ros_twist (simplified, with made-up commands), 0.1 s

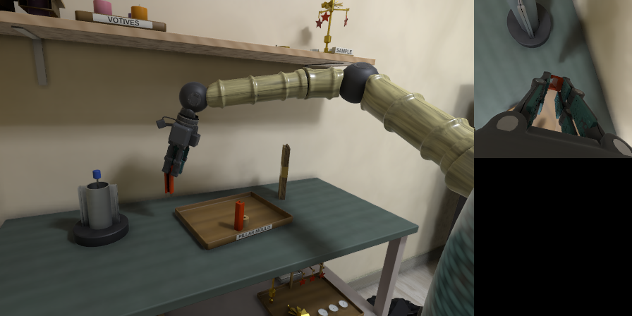R 876 -101 189, 25 15 -96, 51 -86 0, 20. Base. Camera 205 369 453, 63 -73 -27, -74 -67 5

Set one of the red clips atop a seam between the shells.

twist: {linear: {x: 0.025, y: 0.153, z: 0.056}, angular: {x: -0.01, y: 0.00, z: -1.05}}
gripper: {position: 0.009}
cmd_vel: {linear: {x: 0.000, y: 0.000}, angular: {z: 0.00}}
